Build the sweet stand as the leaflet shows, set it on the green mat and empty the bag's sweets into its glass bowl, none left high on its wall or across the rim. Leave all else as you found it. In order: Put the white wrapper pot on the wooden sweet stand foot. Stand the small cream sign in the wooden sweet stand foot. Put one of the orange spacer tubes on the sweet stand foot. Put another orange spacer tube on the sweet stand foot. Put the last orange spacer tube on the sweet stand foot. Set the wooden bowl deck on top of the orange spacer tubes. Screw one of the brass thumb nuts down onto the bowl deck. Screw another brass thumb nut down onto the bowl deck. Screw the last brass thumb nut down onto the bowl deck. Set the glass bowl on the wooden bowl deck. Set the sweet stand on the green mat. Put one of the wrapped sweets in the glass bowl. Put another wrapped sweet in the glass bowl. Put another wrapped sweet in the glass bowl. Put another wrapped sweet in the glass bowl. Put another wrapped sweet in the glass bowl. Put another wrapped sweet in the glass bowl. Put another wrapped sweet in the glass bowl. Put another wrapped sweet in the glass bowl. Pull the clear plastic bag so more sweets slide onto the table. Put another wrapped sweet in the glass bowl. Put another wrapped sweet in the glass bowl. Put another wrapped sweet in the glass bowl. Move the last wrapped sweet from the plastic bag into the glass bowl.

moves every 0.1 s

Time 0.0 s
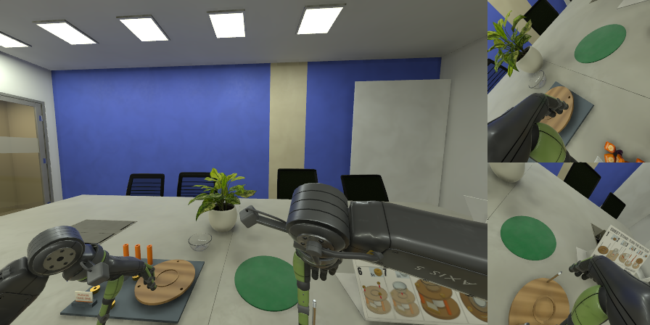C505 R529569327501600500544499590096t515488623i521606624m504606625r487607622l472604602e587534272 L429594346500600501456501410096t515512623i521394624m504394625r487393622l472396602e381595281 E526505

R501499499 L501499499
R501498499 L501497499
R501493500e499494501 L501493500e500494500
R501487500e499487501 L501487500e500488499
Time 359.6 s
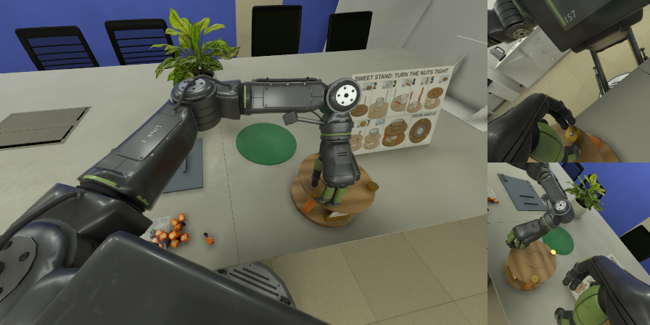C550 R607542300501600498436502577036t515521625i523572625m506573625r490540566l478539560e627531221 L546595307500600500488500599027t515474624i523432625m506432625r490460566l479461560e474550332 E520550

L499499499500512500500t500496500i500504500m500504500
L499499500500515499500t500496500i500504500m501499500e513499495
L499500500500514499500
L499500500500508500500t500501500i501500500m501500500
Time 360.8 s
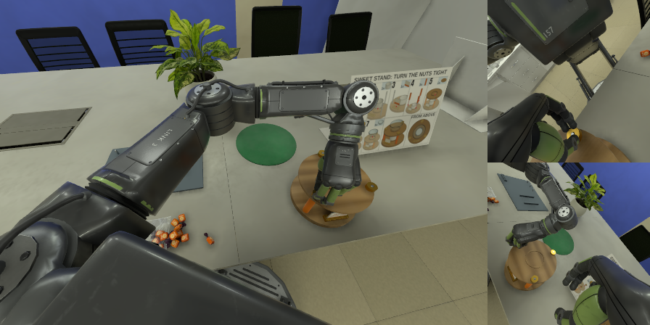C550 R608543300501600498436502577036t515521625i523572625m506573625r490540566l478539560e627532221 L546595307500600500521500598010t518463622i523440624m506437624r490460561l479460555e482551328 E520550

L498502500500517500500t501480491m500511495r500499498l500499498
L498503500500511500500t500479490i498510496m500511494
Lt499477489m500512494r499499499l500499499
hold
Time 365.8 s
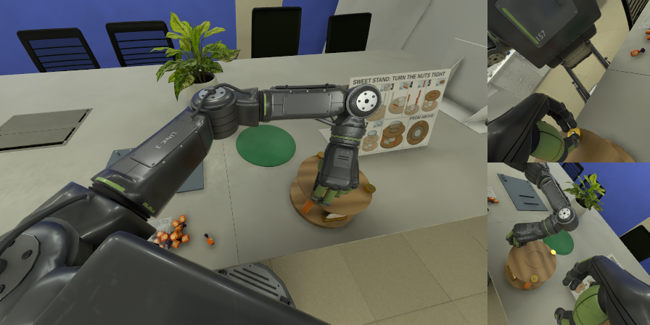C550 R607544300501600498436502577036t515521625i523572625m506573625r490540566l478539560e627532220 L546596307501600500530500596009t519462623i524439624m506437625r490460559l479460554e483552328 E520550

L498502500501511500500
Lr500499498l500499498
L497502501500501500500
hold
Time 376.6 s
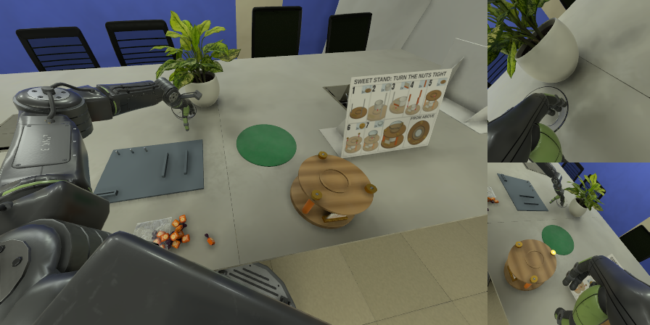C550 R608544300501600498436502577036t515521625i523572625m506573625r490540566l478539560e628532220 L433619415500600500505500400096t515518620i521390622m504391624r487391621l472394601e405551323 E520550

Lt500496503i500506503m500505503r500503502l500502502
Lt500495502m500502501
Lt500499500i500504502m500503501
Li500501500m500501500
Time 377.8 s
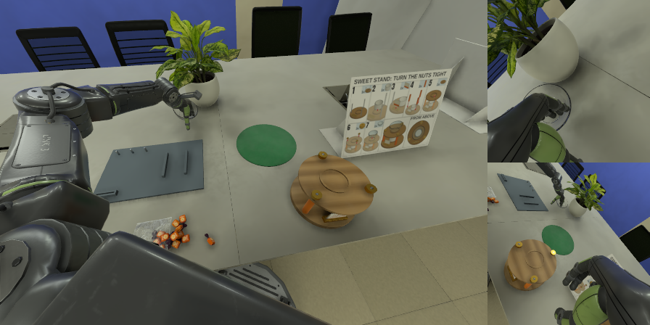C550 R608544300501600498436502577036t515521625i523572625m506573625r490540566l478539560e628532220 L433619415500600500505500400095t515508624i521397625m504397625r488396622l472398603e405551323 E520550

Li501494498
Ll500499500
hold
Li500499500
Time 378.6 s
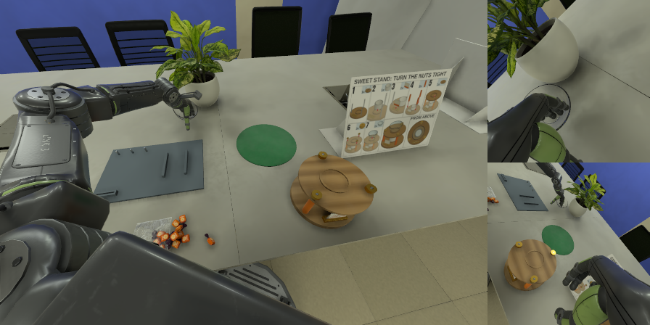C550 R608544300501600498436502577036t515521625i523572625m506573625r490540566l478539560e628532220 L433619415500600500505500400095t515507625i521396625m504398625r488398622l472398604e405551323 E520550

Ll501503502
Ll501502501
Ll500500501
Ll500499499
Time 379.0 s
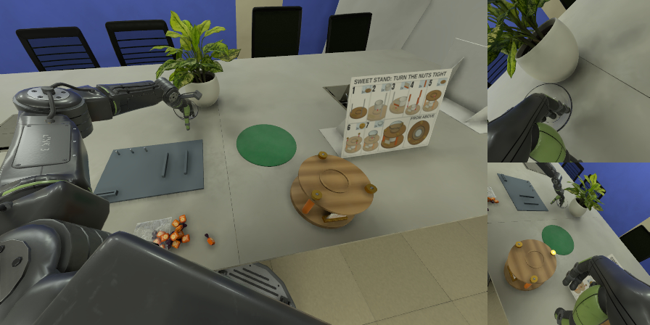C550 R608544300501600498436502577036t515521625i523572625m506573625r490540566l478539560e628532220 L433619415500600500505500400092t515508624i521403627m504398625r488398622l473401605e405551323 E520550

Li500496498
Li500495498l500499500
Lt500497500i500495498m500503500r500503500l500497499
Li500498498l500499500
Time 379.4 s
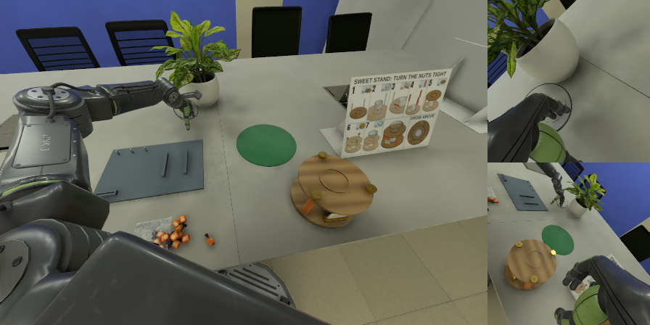C550 R608544300501600498436502577036t515521625i523572625m506573625r490540566l478539560e628532220 L433619415500600500505500400090t515506625i520402627m504400625r488399622l472398603e405551323 E520550

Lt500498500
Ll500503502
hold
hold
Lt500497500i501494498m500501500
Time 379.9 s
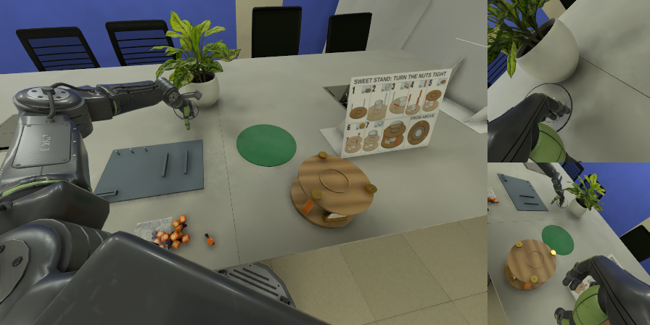C550 R608544300501600498436502577036t515521625i523572625m506573625r490540566l478539560e628532220 L433619415500600500505500400088t515505624i520404627m504401625r488401622l472400605e405551323 E520550

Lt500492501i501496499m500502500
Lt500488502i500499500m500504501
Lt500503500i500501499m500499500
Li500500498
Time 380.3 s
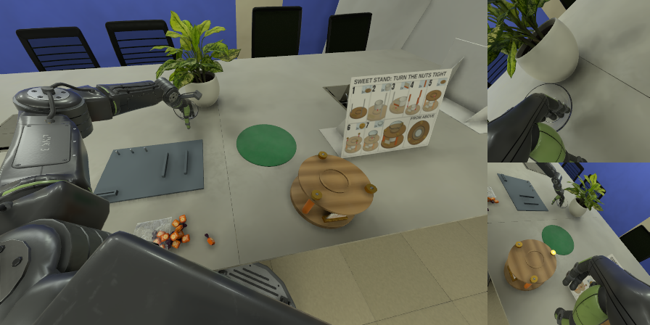C550 R608544300501600498436502577036t515521625i523572625m506573625r490540566l478539560e628532220 L433619415500600500505500400079t515497626i521403627m504404626r488401622l472400605e405551323 E520550

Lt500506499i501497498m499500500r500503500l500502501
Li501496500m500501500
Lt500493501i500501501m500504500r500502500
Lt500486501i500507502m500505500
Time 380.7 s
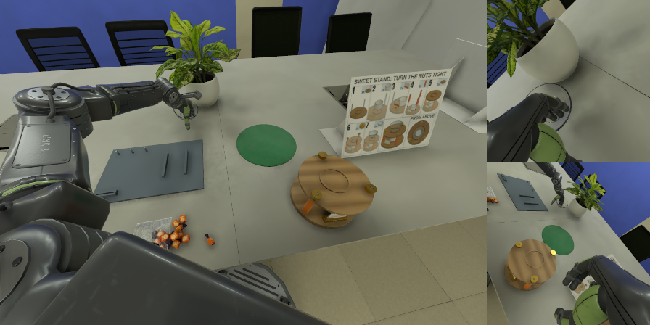C550 R608544300501600498436502577036t515521625i523572625m506573625r490540566l478539560e628532220 L433619415500600500505500400086t515502625i521399626m504403625r488403622l472402606e405551323 E520550

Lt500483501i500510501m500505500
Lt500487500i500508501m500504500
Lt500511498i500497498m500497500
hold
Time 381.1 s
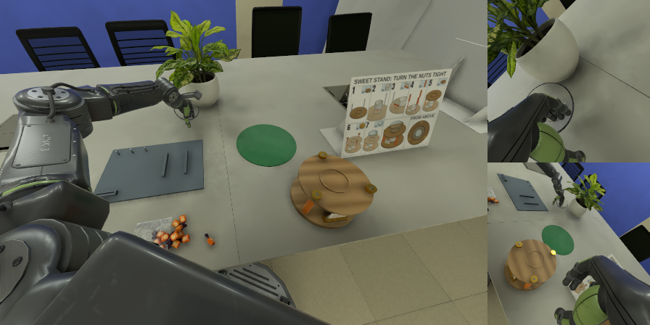C550 R608544300501600498436502577036t515521625i523572625m506573625r490540566l478539560e628532220 L433619415500600500505500400063t515486626i521409627m504408625r488403622l472402606e405551323 E520550

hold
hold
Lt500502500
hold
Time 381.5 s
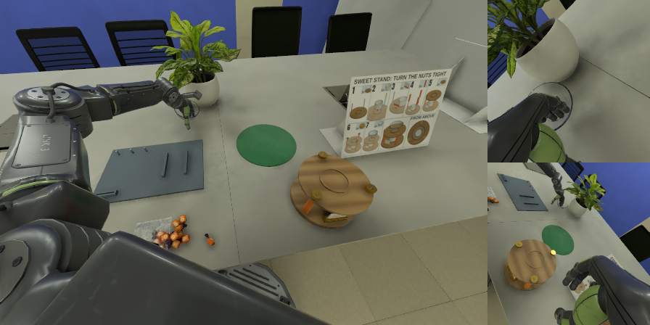C550 R608544300501600498436502577036t515521625i523572625m506573625r490540566l478539560e628532220 L433619415500600500505500400084t515502624i521402625m504404625r488403622l472402606e405551323 E520550

hold
L496499503t500494500i500507500m500505500r500505500l500502501
L492499506t500487500i500514501m500512500r500512500l500509503
L491499508i500514501m500512500r500512500
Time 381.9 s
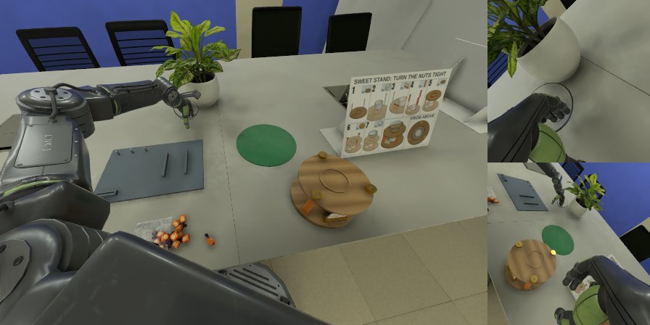C550 R608544300501600498436502577036t515521625i523572625m506573625r490540566l478539560e628532220 L431619416500600500505500400074t515497624i521409625m504409625r488408622l472405607e406551323 E520550

L491499509t500499500i500501500m500499500r500505500
L491499509t500495500i500503500m500499500r500504500l500506501
L491499509
L491499509t500493500i500506500m500503500r500504500l500504500
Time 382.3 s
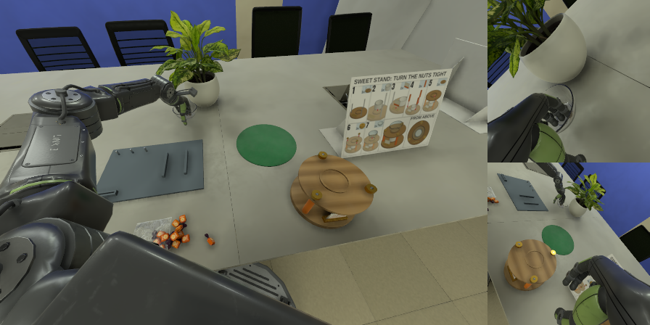C550 R608544300501600498436502577036t515521625i523572625m506573625r490540566l478539560e628532220 L427618420500600500505500400061t515490624i521415625m504412625r488416622l472415609e409553325 E520550

L491500509t500493500i500506500m500504500r500502500l500501500
L491499509t500492500i500506500m500505500
L492499507t500502500i501500500
L495498504i500498500
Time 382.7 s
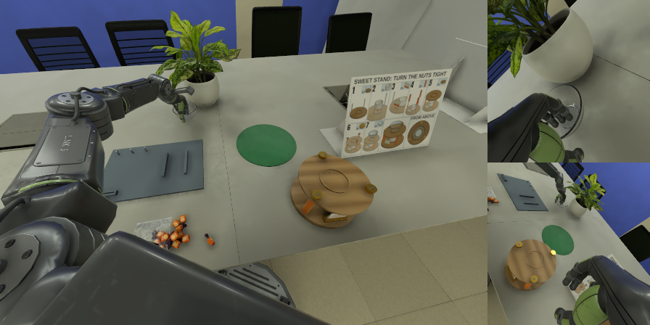C550 R608544300501600498436502577036t515521625i523572625m506573625r490540566l478539560e628532220 L424619424500600500505500400049t515483624i521421625m504417625r488418622l472416609e412555327 E520550

Lm500501500
hold
hold
L502501499t500495500i500505500m500505500r500505500l500504500
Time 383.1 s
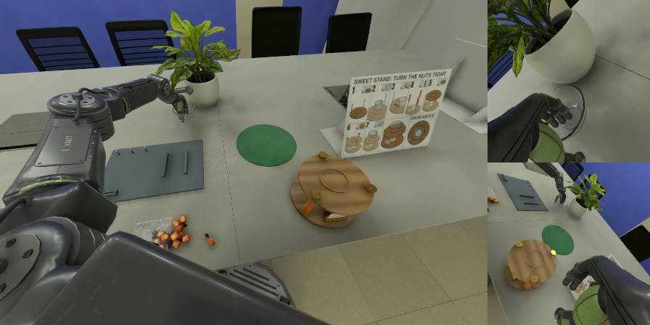C550 R608544300501600498436502577036t515521625i523572625m506573625r490540566l478539560e628532220 L423619425500600501505501400055t515488624i521419625m504418625r488418622l472416609e412556327 E520550

L503503498
Lt500495500i500505500m500505500r500505500l500504500
Lt500496500i500505500m500505500r500505500l500504500
Lt500496500i500505500m500505500r500505500l500504500
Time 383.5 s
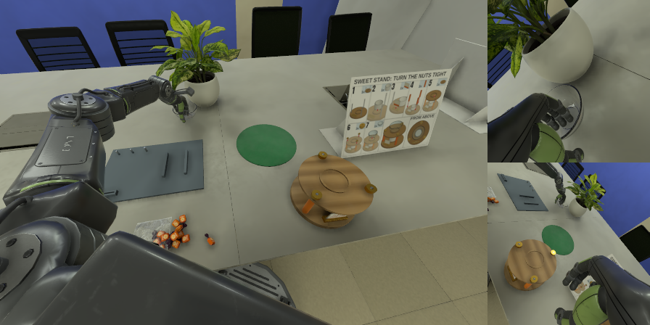C550 R608544300501600498436502577036t515521625i523572625m506573625r490540566l478539560e628532220 L424620424500600501505501400042t515482624i521425625m504425625r488425622l472422609e412556327 E520550

Lt500496500i500505500m500505500r500505500l500504500
Lt500496500i500505500m500505500r500505500l500505500
Lt500496500i500505500m500505500r500505500l500505500
Lt500496500i500505500m500505500r500505500l500505500
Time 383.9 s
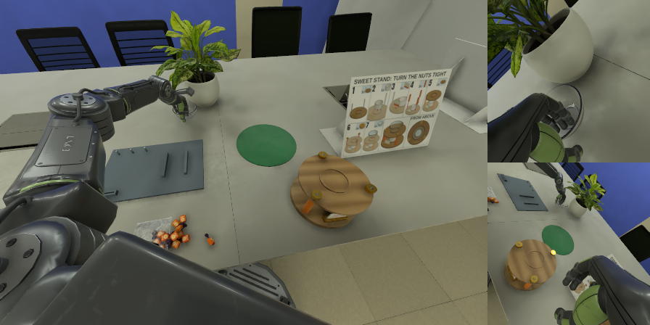C550 R608544300501600498436502577036t515521625i523572625m506573625r490540566l478539560e628532220 L424620424500600501505501400031t515478625i521432625m504431625r488431622l472427609e412556327 E520550

Lt500495500i500505500m500505500r500505500l500505500
Lt500495500i500505500m500505500r500505500l501505500
Lt500495500i500505500m500505500r500505500l501506500
Lt500495500i500506500m500505500r500505500l500506500
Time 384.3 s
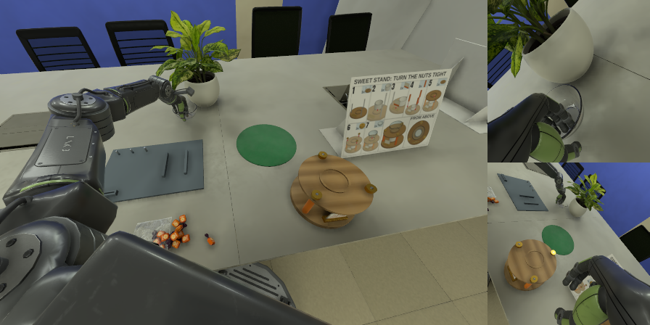C550 R608544300501600498436502577036t515521625i523572625m506573625r490540566l478539560e628532220 L424620424500600501505501400021t515473625i521437626m504436626r488436622l473433609e412556327 E520550

Lt500495500i500506500m500505500r500505500l500505500
Lt500495500i500506500m500506500r500505500l500506500
Lt500495500i500506500m500506500r500505500l500506500
Lt500495500i500501500m500506500r500505500l500506500
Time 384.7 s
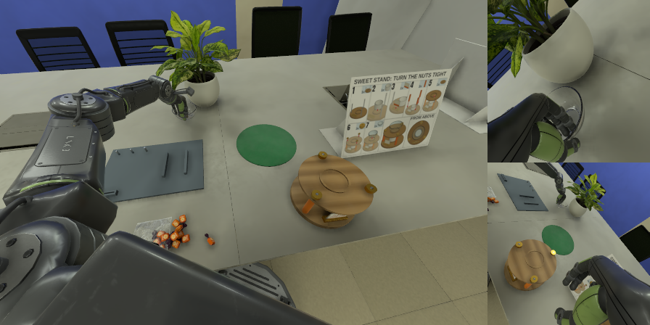C550 R608544300501600498436502577036t515521625i523572625m506573625r490540566l478539560e628532220 L424620425500600501505501400007t516466625i521444626m504444626r488443622l472441610e412556327 E520550

Lt499495500m500506500r500505500l500506500
Lm500505500r500505500l500506500
Lt500496498i500505499m500500499r500506500l500501499
Lt501492497i500509498m500500498l500502499
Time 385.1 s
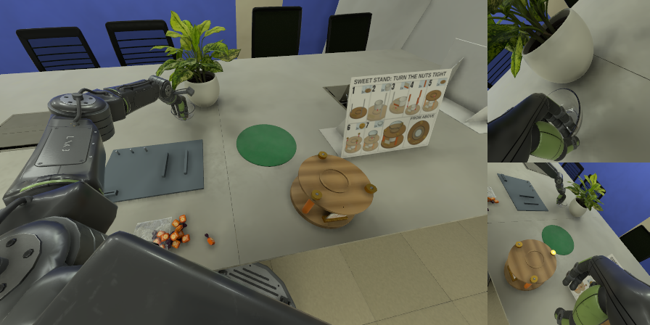C550 R608544300501600498436502577036t515521625i523572625m506573625r490540566l478539560e628532220 L424620425500600501505501400003t515464625i521444626m504448625r488449622l472446609e412556327 E520550

Lt501489496i500510497m500501498r500502499
Lr500502499l500500501
Lt500487496m500502500r500502499
Lt500488496l501500500
Ll500502499
L503499496e500494501
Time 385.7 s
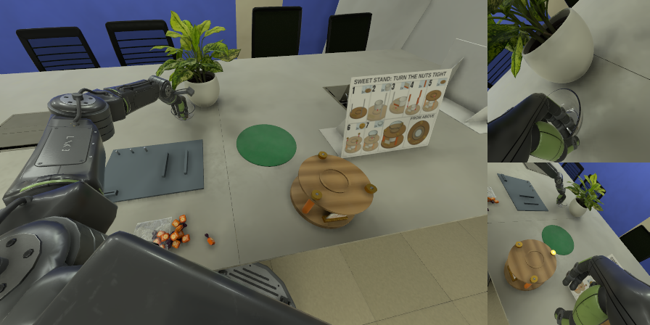C550 R608544300501600498436502577036t515521625i523572625m506573625r490540566l478539560e628532220 L424620425500600501505501400002t516464624i521445626m504449624r487450622l473446609e412556327 E520550

L508499490
L513498484
L515498480
L517498479
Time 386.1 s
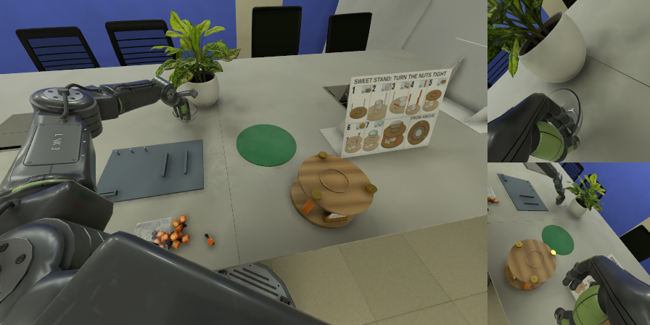C550 R608544300501600498436502577036t515521625i523572625m506573625r490540566l478539560e628532220 L429620419500600501505501400002t516464624i521445626m504449624r487450622l472447609e408552324 E520550

L517498479
L517498479
L518498478
L518498479
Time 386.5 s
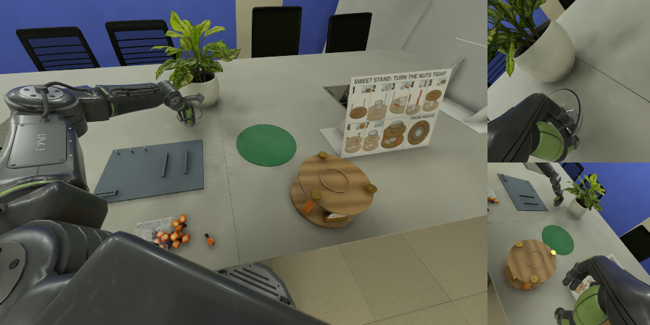C550 R608544300501600498436502577036t515521625i523572625m506573625r490540566l478539560e628532220 L436619410500600501505501400002t516464624i521445626m504449624r487450622l472447609e403549321 E520550

L518499479
L517498479e496493496
L517498479
L516498480
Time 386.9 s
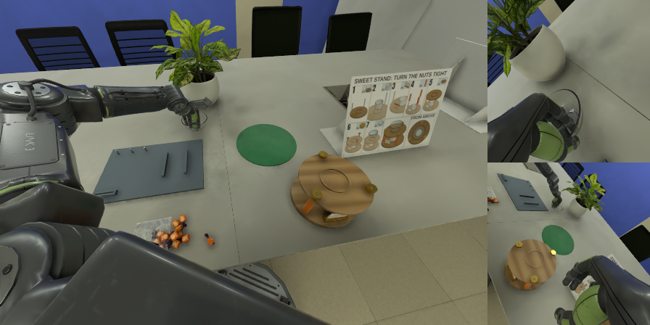C550 R608544300501600498436502577036t515521625i523572625m506573625r490540566l478539560e628532220 L444619402500600501505501400001t516464624i521445626m504449624r487450622l472447609e401547319 E520550

L513499484
L509499489
L504499494
hold
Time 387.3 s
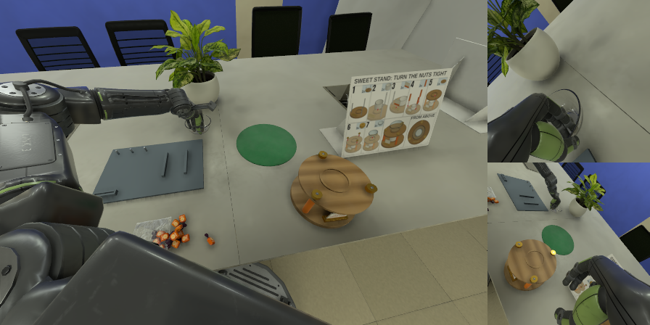C550 R608544300501600498436502577036t515521625i523572625m506573625r490540566l478539560e628532220 L448619397500600500505500400001t516464624i521445626m504449624r487450622l472447609e400547319 E520550

hold
Lt499491497i499507497
Lt500496499i500503499r500501500
Lt500501500i500499500m500499500r500499500l500499500
Lt500503500i500497500m500497500r500497500l500497500
Lt500504500i500495500m500495500r500496500l500495500
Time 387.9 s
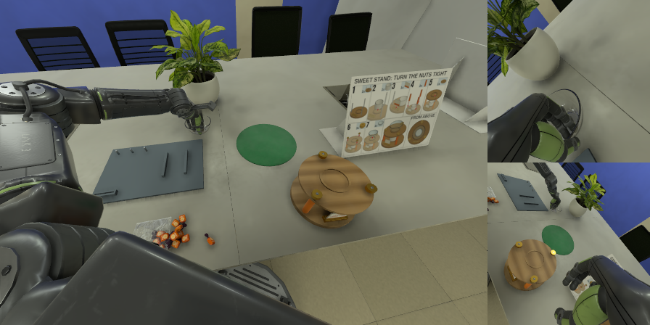C550 R608544300501600498436502577036t515521625i523572625m506573625r490540566l478539560e628532220 L448619397500600500505500400006t516466625i521443626m504448624r487448622l473446609e400547319 E520550

Lt500514499i500488499m500485500r500484500l499483500
Lt499528499i500479500m500473501r500472500l499475501
Lt499527499i500476500l500475501
Lt499514500m500484501l501485500
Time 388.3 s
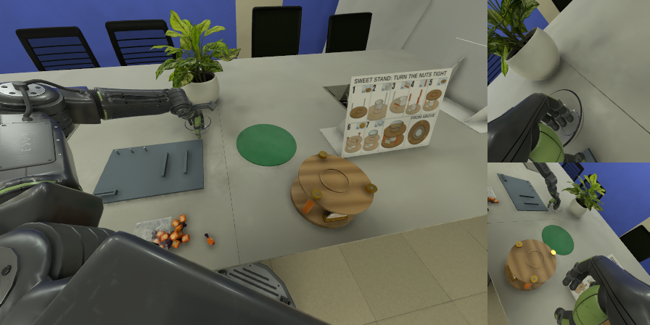C550 R608544300501600498436502577036t515521625i523572625m506573625r490540566l478539560e628532220 L448619397500600500505500400056t515493624i521421626m504422625r487422622l472419610e400547319 E520550

Lt500502500m500491500r500491499l501493499
Ll500496499
L500491499t500498500
L500481499l500498500
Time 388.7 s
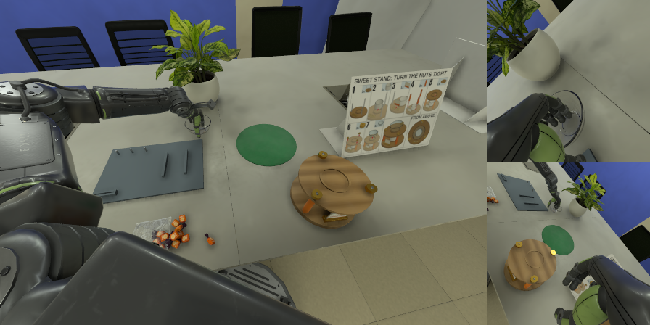C550 R608544300501600498436502577036t515521625i523572625m506573625r490540566l478539560e628532220 L448616397500600500505500400061t515491624i521416626m504416625r487415622l472414609e400546318 E520550

L499475500500498500500
L499474501500495500500
L497475509500484500500
L495477519500471500500e525487516
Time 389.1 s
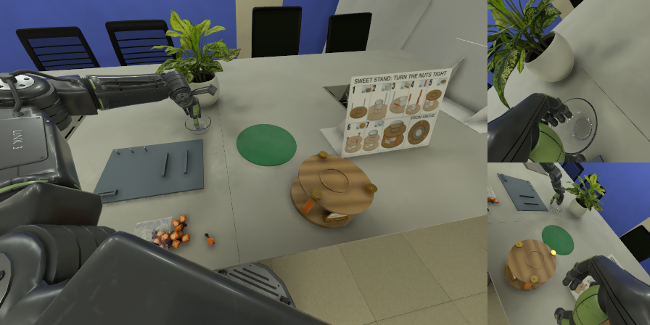C550 R608543300501600498436502577036t515521625i523572625m506573625r490540566l478539560e628532220 L447606400501600500522500402061t515491624i521416626m504415625r487415622l473413609e401543319 E520550

L494483524500468500500e532489520
L493488524500471501500e533494519
L494494516500482501500e523499513
L498496506500493500500e510499505
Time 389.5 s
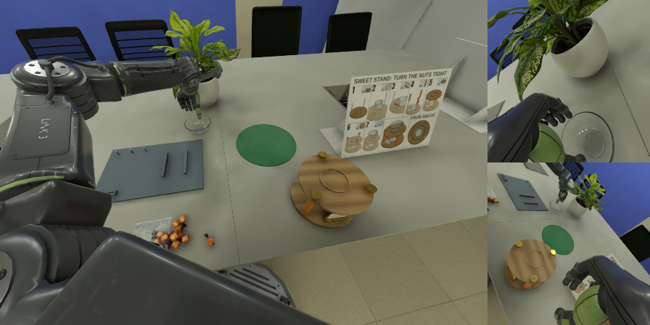C550 R608544300501600498436502577036t515521625i523572625m506573625r490540566l478539560e628532220 L445602408501600500554499416061t515491624i521416626m504415625r487415622l473413609e413541326 E520550

hold
L499499499
L499500499t500503500i500496500m500497500r500497500l500497500
L500509499t500515500i500485500m500485500r500485500l500490497
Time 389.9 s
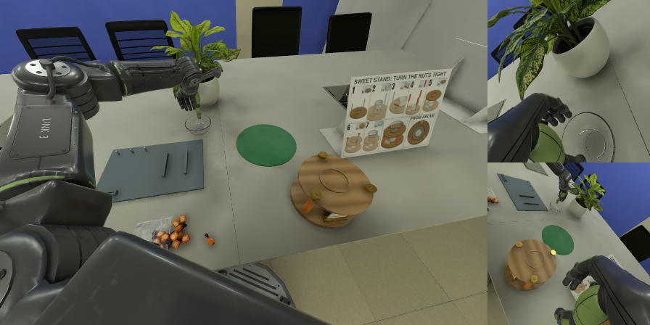C550 R608544300501600498436502577036t515521625i523572625m506573625r490540566l478539560e628532220 L445603408501600500554500416064t515493624i521414626m504414625r487413622l472411609e413540326 E520550

L502520498t500524497i500474495m500474497r500473497l500482492
L502527498t500529493i499472491m500468491r500469491l499474483
L502528498t503525489i499481491m500478491
L501526499i500486491m500487492
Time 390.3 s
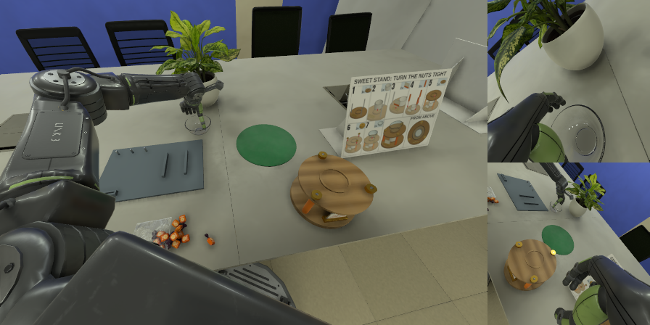C550 R608544300501600498436502577036t515521625i523572625m506573625r490540566l478539560e628532220 L446614408501600500554499416096t516525617i521384617m504381618r487381614l472387596e414545327 E520550

L500521499t500507494i500492495m500494496r500494496
L500511499t498502498e504502502
L499503499l499496497
hold
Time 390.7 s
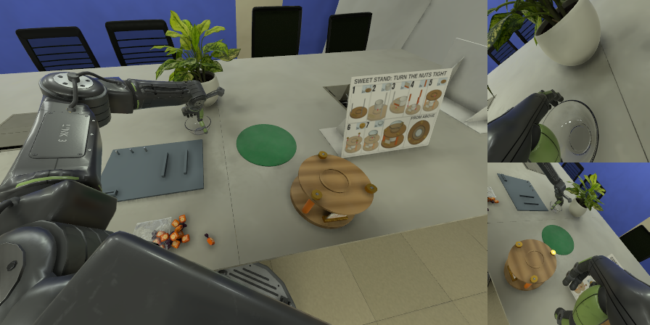C550 R608544300501600498436502577036t515521625i523572625m506573625r490540566l478539560e628532220 L446619408501600500554500416096t515529613i521377613m504377615r487377611l472384593e415547328 E520550

Ll499496496
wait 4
L499498499
hold
hold
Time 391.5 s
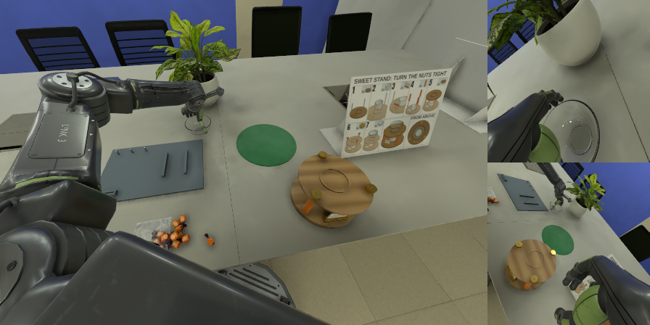C550 R608544300501600498436502577036t515521625i523572625m506573625r490540566l478539560e628532220 L445619408501600500554500416096t515529613i521377613m504377615r487377611l471381590e415547328 E520550

hold
Lt500495504i500510507m500510507r500509507l501507507
L500498500t500488507i500513508m500512508r500512508l501510508
Li500513509m500513508r500512508l501510509
Li500504503m500506503l500508506
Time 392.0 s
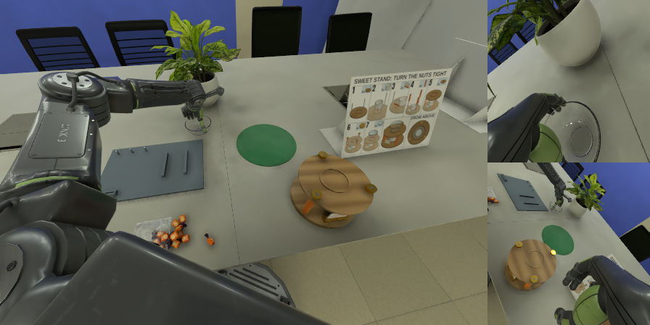C550 R608544300501600498436502577036t515521625i523572625m506573625r490540566l478539560e628532220 L445618408501600500554500416096t515522618i521385620m504389623r487388619l472392600e415546328 E520550

L499499499t500502499i500499499m500505503r500505503l499504503
Lt500504497i500508503m500501500r500506502l500504503
Lt500499499i500511504m500502500
Lt500491503i500513505m500503500
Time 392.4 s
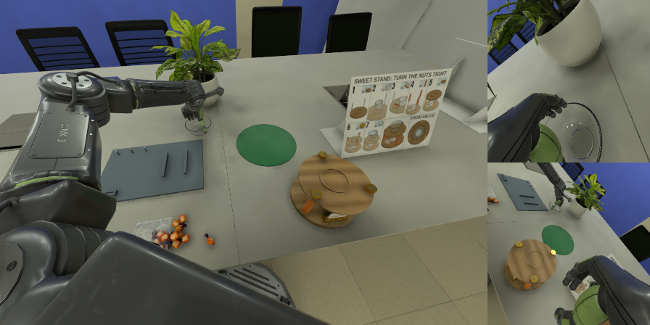C550 R608544300501600498436502577036t515521625i523572625m506573625r490540566l478539560e628532220 L445618408501600500554500416096t515523617i521390622m504392624r487395622l472396603e415546328 E520550

L500497499t501488504
L500489499500501500500t500487504i500511504m500505501r500502500l500502501
L500478498500503500500i499514505r500503501
L505466490500508500500t498491503r501504501
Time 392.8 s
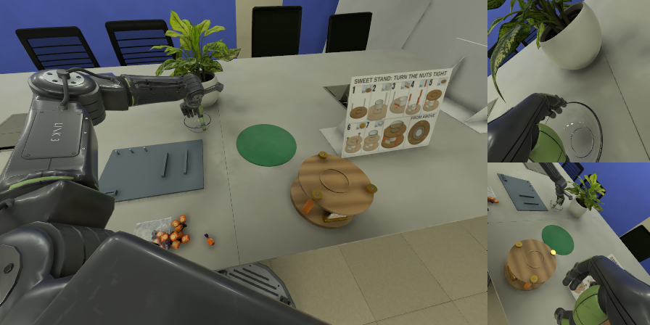C550 R608544300501600498436502577036t515521625i523572625m506573625r490540566l478539560e628532220 L446612407500600500551500414096t517519619i521387621m504393624r487395621l472398604e414545327 E520550

L511458480500515500500t497492502i499516505m500505501
L519457466501522500500
L526461454500526500500e472484478
L532467448500529500500i500514505m501504501
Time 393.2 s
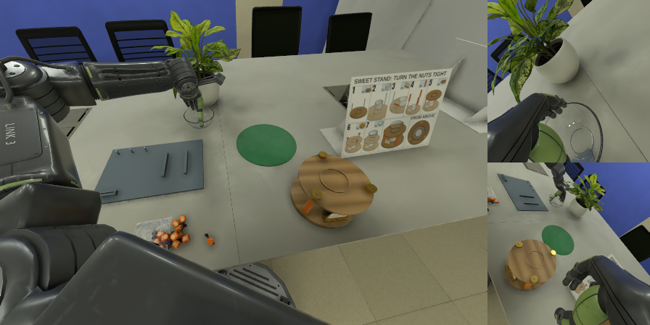C550 R608544300501600498436502577036t515521625i523572625m506573625r490540566l478539560e628532220 L455596391500600501520501402096t516520619i521389622m504393624r488396622l472398604e403538319 E520550

L537472447500531500500
L540477448499533500500
L543480448499534500500e493494492
L545483449499535500500i499516505r500503501e499493497
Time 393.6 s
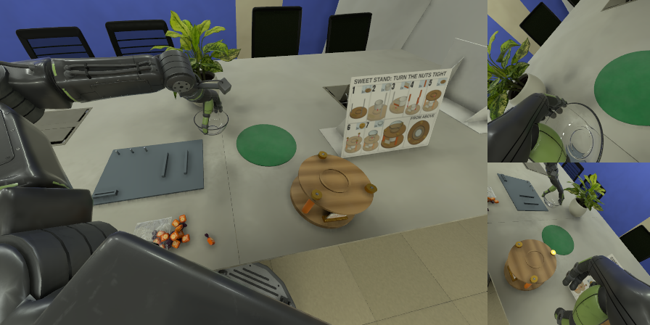C550 R608544300501600498436502577036t515521625i523572625m506573625r490540566l478539560e628532220 L470588372500600501478501402096t516519619i522388622m504393624r488395622l472398604e397536314 E520550

L548485450499536499500e506492502
L551487453499536499500e511491507
L553488455499536499500t497492502i499514505e520489512
L556490457499537499500e528489517
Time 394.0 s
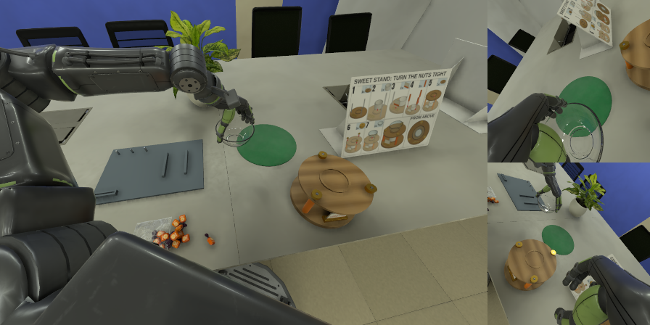C550 R608544300501600498436502577036t515521625i523572625m506573625r490540566l478539560e628532220 L495582350500600501427500432096t515520619i522388622m504393624r488395622l472398604e401532316 E520550

L557491460499537499500e535490520
L560493462499536499500e543492523
L562494465500535499500e550496524
L563495468500534499500e556500523
